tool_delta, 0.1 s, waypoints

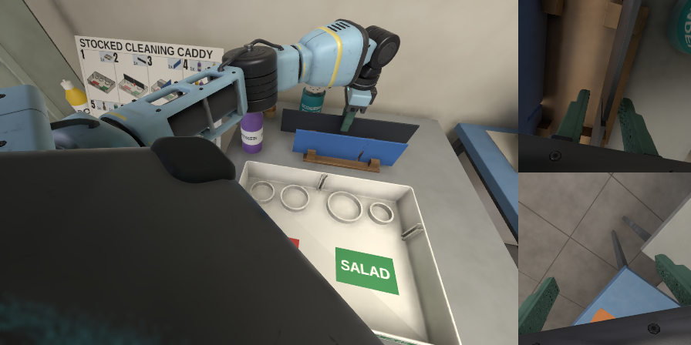R 492 195 -238, 0 100 0, -62 0 78, 110. L 262 390 503, 0 100 -1, 21 1 98, 35. Base. Head 52 52. Camera 1282, 0 78 62, 100 0 0

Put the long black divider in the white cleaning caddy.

R500500500 L500500499500500500465 B500500500 E499500
